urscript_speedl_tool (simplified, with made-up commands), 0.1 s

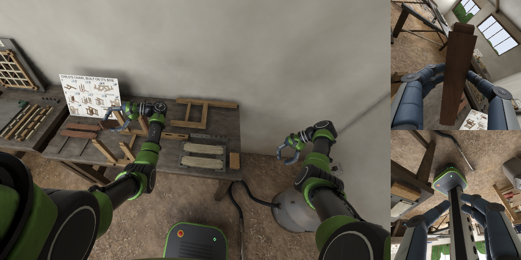R 467 807 367, -29 85 -43, 76 -6 -64, 18, tips 0 -18 146, 12 17 146, -12 17 146. L -399 608 458, -83 21 -51, -50 -68 54, 36, tips 0 26 145, 12 -25 146, -12 -27 146. Base. Head 8 55. Camera 1770, 0 82 57, 100 0 0

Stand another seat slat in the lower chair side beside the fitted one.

right: speedl(in_tool([0.000, 0.000, 0.000, 0.00, 0.00, 0.00]), a=5)
right: rq_move(218)
right: set_thumb([0.000, 0.000, 0.000])
right: set_index([0.000, 0.000, 0.000])
right: set_middle([0.000, 0.000, 0.000])
left: speedl(in_tool([-0.039, -0.105, -0.115, -0.55, 0.10, 0.49]), a=5)
left: rq_move(214)
left: set_thumb([0.000, 0.000, 0.000])
left: set_index([0.000, 0.000, 0.000])
left: set_middle([0.000, 0.000, 0.000])
set_base([0.000, 0.000, 0.00])
set_head([0.00, 0.00])
